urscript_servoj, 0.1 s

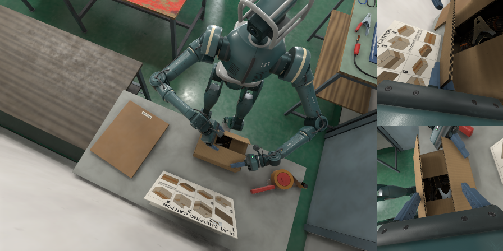R joints 74 38 -70 101 -83 69 -29, 469 -37 178, 3 61 -79, 100 -6 0, 93. L joints 52 43 -64 88 -58 31 -123, 564 73 113, 38 -87 -31, -57 5 -82, 3. Torso joints 419. Base. Camera 761 -148 1162, -31 -6 -95, -28 96 3
servoj([1.2944, 0.6705, -1.2148, 1.7655, -1.4440, 1.2064, -0.4987]) # right
rq_move(40) # right
servoj([0.9028, 0.7558, -1.1202, 1.5353, -1.0173, 0.5352, -2.1512]) # left
rq_move(248) # left
set_torso([0.419])
set_base([0.000, 0.000, 0.0000])

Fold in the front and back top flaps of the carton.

servoj([1.2600, 0.6668, -1.2302, 1.7414, -1.4751, 1.1718, -0.5317]) # right
rq_move(41) # right
servoj([0.8895, 0.7510, -1.1100, 1.5323, -1.0082, 0.5331, -2.1697]) # left
rq_move(255) # left
